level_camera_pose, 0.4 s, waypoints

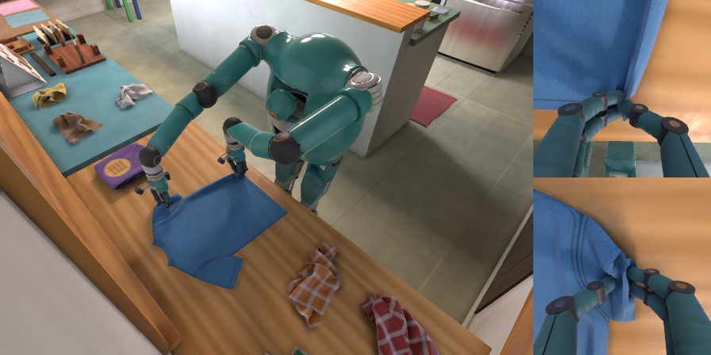R -394 965 740, -3 100 -4, -70 1 71, 14, tips 0 -16 144, 12 14 145, -12 15 146. L -125 952 886, -1 100 0, -69 -1 73, 0, tips 0 5 142, 12 -6 144, -12 -7 145. Base. Camera 1761, 0 74 67, 100 0 0
R402741435497600496430501571014t500500500i500500500m500500500 L469738472499600500431499573000t500500500i500500500m500500500 B500500500

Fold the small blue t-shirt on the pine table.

R402742435497600496430501571000t500515494i500489496m500489496 L469738472500600500431500573000t500480488i500517491m500517491
